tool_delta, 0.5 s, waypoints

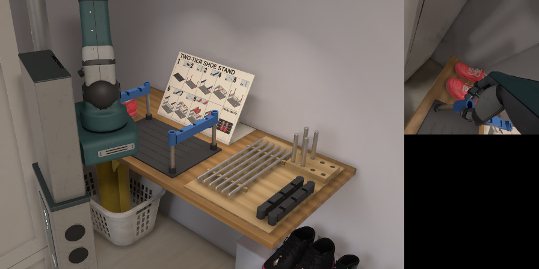R -380 736 1645, 22 98 -1, -48 12 87, 20, tips 15 26 124, 24 60 126, 6 63 125. Base. Camera 929, 1 48 88, 100 -2 0

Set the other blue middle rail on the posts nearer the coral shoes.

R501501506500500500485t502510497i499494499m500495498 B500500500
